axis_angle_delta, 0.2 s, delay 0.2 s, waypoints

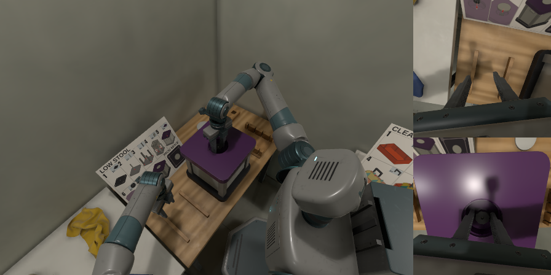R 396 -307 237, 0 0 -100, -55 -83 0, 42. L 551 1 141, 0 0 -100, -7 -100 0, 60. Base. Camera 260 227 1018, 21 -58 -79, -96 -28 -5

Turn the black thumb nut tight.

right position: -0.1 0.0 0.0; rotation: 0.01 0.00 1.00 30.1
left position: 0.0 0.0 -0.1; rotation: -0.25 -0.82 -0.52 0.4
base: 0.0 -0.1 0.0
